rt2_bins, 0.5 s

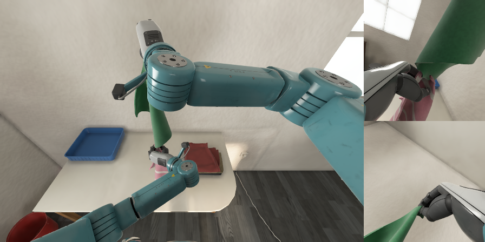R 497 90 901, 82 21 -53, 51 14 85, 0, tips 15 46 121, 22 55 126, 6 54 124. L 488 104 493, 90 12 -42, 13 -99 1, 1, tips 15 -43 122, 21 -59 124, 4 -60 125. Base. Head 0 42. Camera 93 0 1011, 74 0 -67, 0 -100 0

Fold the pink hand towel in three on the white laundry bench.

0 128 128 128 128 128 128 255 128 128 128 128 128 128 128 128 128 128 128 128 128 128 128 255 128 128 128 128 128 128 128 128 128 128 128 128 128 128
